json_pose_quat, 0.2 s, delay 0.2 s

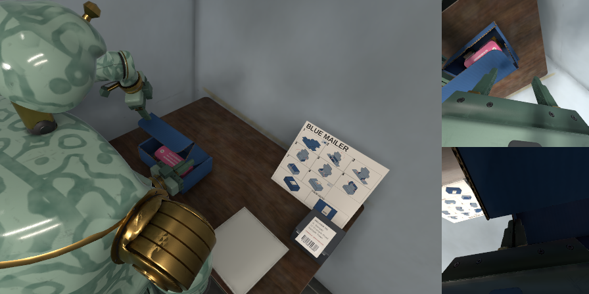R 448 -15 850, 97 -23 6, 23 97 2, 2. L 489 184 970, 41 2 -91, 76 54 36, 73. Base. Camera -45 -363 1532, 64 31 -71, 50 -86 8
{"right": {"position": [0.448, -0.015, 0.850], "rotation": [0.725, 0.086, 0.679, -0.079], "gripper": 0.002}, "left": {"position": [0.489, 0.184, 0.970], "rotation": [0.180, 0.465, 0.860, 0.110], "gripper": 0.073}, "base": [0.000, 0.000, 0.000]}

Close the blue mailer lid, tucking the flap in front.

{"right": {"rotation": [0.726, 0.086, 0.677, -0.082], "gripper": 0.000}, "left": {"position": [0.500, 0.123, 0.957], "rotation": [0.003, 0.718, 0.696, 0.003], "gripper": 0.090}}
